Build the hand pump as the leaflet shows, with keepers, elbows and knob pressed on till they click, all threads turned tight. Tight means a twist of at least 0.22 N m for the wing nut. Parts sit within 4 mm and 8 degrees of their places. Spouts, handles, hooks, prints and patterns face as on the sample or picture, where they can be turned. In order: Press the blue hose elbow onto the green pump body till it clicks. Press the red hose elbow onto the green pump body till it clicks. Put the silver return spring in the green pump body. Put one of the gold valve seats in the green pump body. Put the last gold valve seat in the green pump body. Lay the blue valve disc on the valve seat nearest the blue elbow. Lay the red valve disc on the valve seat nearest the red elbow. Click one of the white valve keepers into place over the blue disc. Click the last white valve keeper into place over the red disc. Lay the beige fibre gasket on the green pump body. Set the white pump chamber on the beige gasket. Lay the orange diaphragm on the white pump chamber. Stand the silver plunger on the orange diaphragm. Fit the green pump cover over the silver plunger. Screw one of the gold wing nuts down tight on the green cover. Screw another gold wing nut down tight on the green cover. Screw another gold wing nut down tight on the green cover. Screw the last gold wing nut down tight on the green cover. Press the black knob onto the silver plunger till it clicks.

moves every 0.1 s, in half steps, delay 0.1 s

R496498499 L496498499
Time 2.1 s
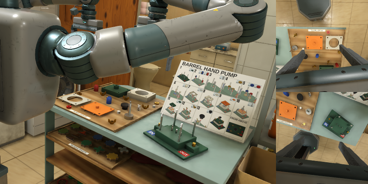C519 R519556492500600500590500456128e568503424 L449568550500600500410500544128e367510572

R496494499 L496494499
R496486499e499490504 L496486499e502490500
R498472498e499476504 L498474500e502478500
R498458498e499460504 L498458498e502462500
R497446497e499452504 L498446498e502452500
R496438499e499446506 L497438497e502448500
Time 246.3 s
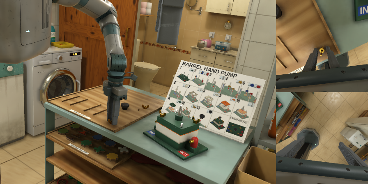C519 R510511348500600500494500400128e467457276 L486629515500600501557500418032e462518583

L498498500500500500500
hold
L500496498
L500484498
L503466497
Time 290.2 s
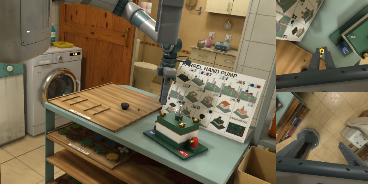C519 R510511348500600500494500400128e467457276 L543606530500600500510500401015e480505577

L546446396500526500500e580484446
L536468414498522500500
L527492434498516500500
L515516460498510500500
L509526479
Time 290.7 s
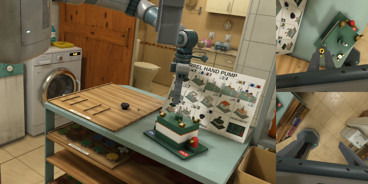C519 R510511348500600500494500400128e467457276 L552597510500600500491500400015e495503567

L502524492
hold
hold
hold
hold
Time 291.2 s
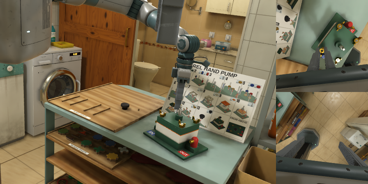C519 R510511348500600500494500400128e467457276 L553601507500600500490500401015e497505565

hold
hold
L497498503500502500500
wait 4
L498502500
L498508500
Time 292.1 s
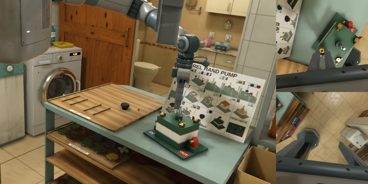C519 R510511348500600500494500400128e467457276 L553601507500600500489500401015e497505565

L498514500
L498514500
L498514500
L498514500502506498500
L498510500502546498500
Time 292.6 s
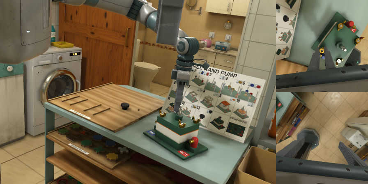C519 R510511348500600500494500400128e467457276 L553603507500600500489500401015e497507565

L498504500500592500500
L498502502500628500500e507490495
L498502502500642500500
L498502502500644500500
L498502500500644500500
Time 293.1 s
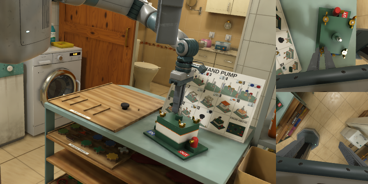C519 R510511348500600500494500400128e467457276 L553604507500600500433500426015e498506564

L498502500500646500500e510494492
L498502500500646500500
L498502500500646500500
L498502500502646500500e510490492
L496502499502646500500
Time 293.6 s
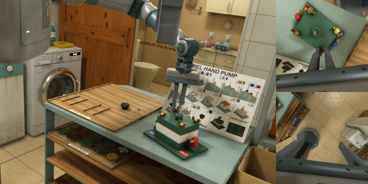C519 R510511348500600500494500400128e467457276 L554605507500600500402500522015e499504564

L496502499500646500500
L496502499500646500500
L496502501500646500500e510492492
L496502501502644500500
L496502501502644500500
